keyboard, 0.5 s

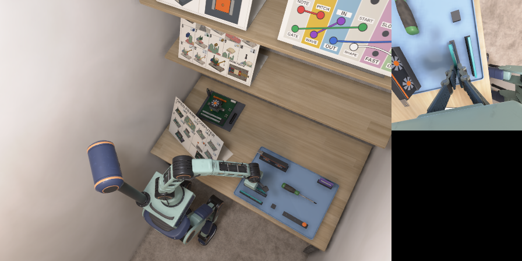R -6 1718 435, 0 100 0, -54 0 -84, 6. Base. Camera 1800, -18 89 42, 98 19 0

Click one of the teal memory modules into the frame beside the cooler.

> a21 r57 w103 i2 l7 x6
